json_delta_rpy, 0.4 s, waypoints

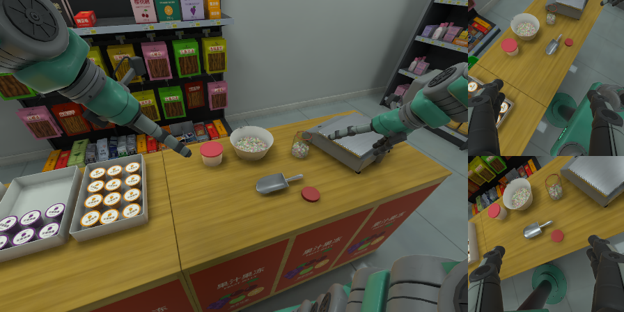R 425 -455 327, 52 15 -84, -20 -93 -29, 126, tips 0 -75 146, 12 74 147, -12 74 147. L 401 55 445, 27 -45 -85, -81 -59 5, 126, tips 0 75 145, 12 -74 147, -12 -74 147. Camera 32 -17 699, 73 -16 -66, -21 -98 0

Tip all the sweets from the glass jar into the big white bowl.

{"right": {"position": {"x": 135.7, "y": -27.0, "z": -93.8}, "rotation": {"roll": -8.6, "pitch": -6.8, "yaw": 5.7}, "index": {"index_x": 0.0, "index_y": -0.1, "index_z": 0.0}, "middle": {"middle_x": 0.0, "middle_y": -0.1, "middle_z": 0.0}}, "left": {"position": {"x": 0.1, "y": 0.0, "z": 0.0}}}
